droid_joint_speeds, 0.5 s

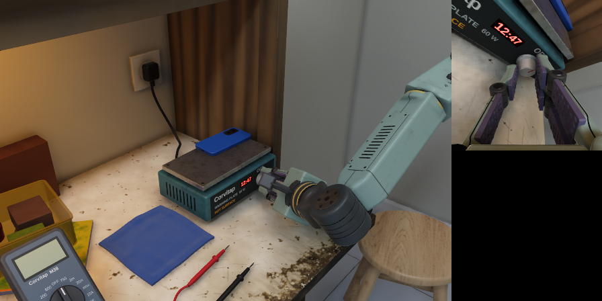R joints -29 107 -113 108 -142 99 68, 548 540 38, 89 30 -34, 45 -45 77, 22. Torso joints 518. Camera -186 646 523, 87 -2 -49, -4 -100 -2

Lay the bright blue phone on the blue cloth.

[0.00, 0.00, 0.01, 0.01, 0.01, 0.01, 0.01, 0.68, 0.000]
